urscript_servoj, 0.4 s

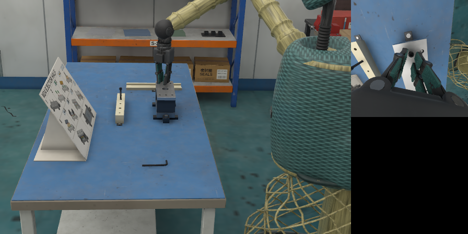R joints 141 45 34 112 -62 -67 -32, 678 -295 136, 0 0 -100, -97 25 0, 20. Torso joints 519. Base. Camera 320 1801 922, 13 -90 -42, -99 -16 3
servoj([2.4639, 0.7933, 0.5935, 1.9529, -1.0826, -1.1660, -0.5587])
rq_move(210)
set_torso([0.519])
set_base([0.000, 0.000, 0.0000])

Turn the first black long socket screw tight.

servoj([2.4105, 0.8759, 0.6987, 1.9871, -1.1637, -1.2426, -1.3600])
set_base([0.000, 0.000, -0.0001])
